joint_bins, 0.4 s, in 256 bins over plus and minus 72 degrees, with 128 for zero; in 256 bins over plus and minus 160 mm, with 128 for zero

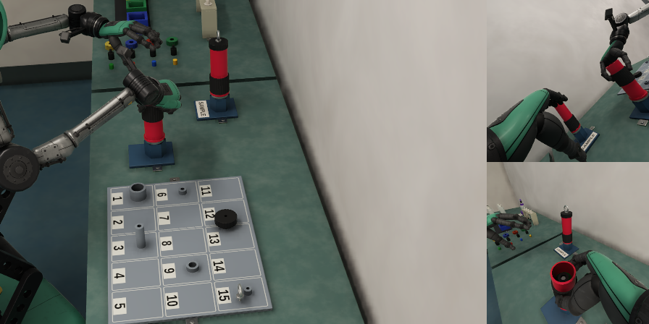R joints -5 22 9 112 53 -65 15, 452 -223 148, 4 61 -79, 100 -7 0, 46, tips 16 15 124, 24 76 125, 7 76 125, -10 43 56, -22 42 51. L joints 30 7 -16 64 95 -57 -86, 569 -13 157, 27 -66 -70, -26 65 -71, 96, tips 15 12 123, 21 -106 124, 4 -106 125, -12 -107 122, -28 -104 102. Torso joints 341. Base. Camera -525 -1660 1184, 54 61 -58, 75 -67 0

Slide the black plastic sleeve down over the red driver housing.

127 126 126 121 129 134 122 83 131 128 129 128 128 128 128 128 128 128 128 128 128 128 128 128 128 128 128 128 128 128 255 128 128 128 128 128 128 128 128 128 128 128 128 128 128 128 128 128 128 128
